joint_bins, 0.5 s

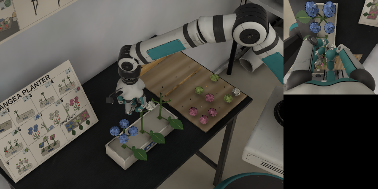R joints -21 32 91 0 57 90, 605 210 226, 0 0 -100, 36 -93 0, 34, tips 0 -24 147, -11 5 124, 18 21 148, 12 -18 98, -24 -8 147. Torso joints 672. Base. Camera 37 1121 1545, 32 -56 -76, -87 -49 0

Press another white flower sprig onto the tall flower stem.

128 128 128 128 128 128 53 128 128 128 128 128 128 130 131 129 128 128 128 122 125 129 128 128 128 128
